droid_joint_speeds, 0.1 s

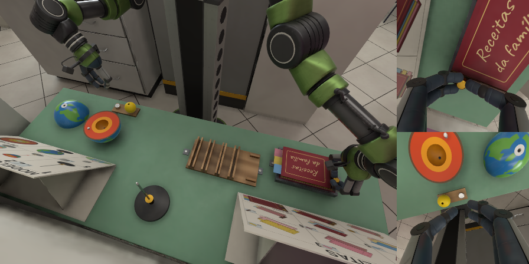R joints -2 -16 124 41 -103 103, 354 -141 146, 0 0 -100, 0 -100 0, 17, tips 0 -18 145, 12 16 146, -12 16 146. L joints 61 32 47 -21 -109 -36, 308 687 46, 6 3 -100, -89 -44 -7, 6, tips 0 12 128, 12 -8 129, -12 -13 130. Torso joints 789. Base. Camera 684 419 653, -49 -26 -83, -45 89 -1

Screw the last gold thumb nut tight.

[0.00, 0.00, 0.00, 0.00, 0.00, 0.00, 0.86, 0.000, 0.000, 0.000, 0.000, 0.000, 0.000, 0.000, 0.000, 0.000, -0.05, -0.10, 0.17, -0.25, 0.13, -0.49, 1.00, 0.000, 0.000, 0.000, 0.000, 0.000, 0.000, 0.000, 0.000, 0.000, 0.000, 0.000, 0.000, 0.00]
